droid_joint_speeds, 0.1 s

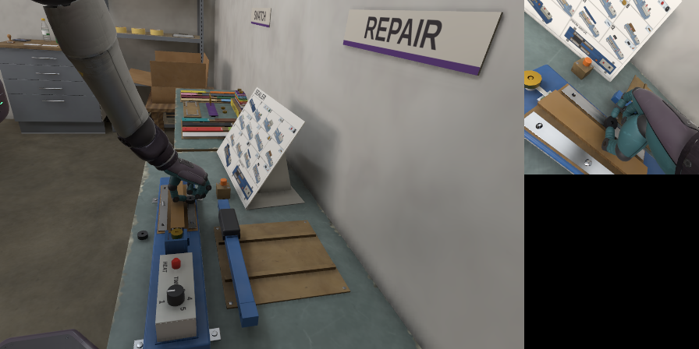R joints 29 75 40 111 27 -40 -63, 518 82 68, 0 0 -100, 99 15 0, 10, tips 16 29 107, 18 62 109, 7 45 63, -10 43 56, -22 42 50. Torso joints 843. Base. Camera 497 -621 511, 25 86 -45, 97 -24 8

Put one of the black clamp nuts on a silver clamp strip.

[-0.36, 0.30, 0.36, -0.30, 1.10, -1.24, 0.90, 1.00, 0.000, 0.000, 0.000, 0.000, 0.000, 0.000, 0.000, 0.000, 0.000, 0.000, 0.000, 0.000, 0.000, 0.000, 0.000, 0.007, 0.000, 0.000, 0.00]
